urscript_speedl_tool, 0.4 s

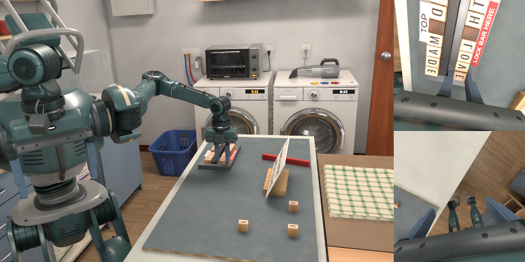R -266 282 584, 0 100 0, -87 0 -50, 110. L 60 552 1248, 0 100 0, 96 0 -29, 25. Base. Camera 1456, -2 33 94, 100 7 0

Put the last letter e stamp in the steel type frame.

speedl(in_tool([0.000, 0.000, 0.000, 0.00, 0.00, 0.00]), a=5) # right
rq_move(0) # right
speedl(in_tool([0.000, 0.000, 0.000, 0.00, 0.00, 0.00]), a=5) # left
rq_move(162) # left
set_base([0.000, 0.000, 0.000])
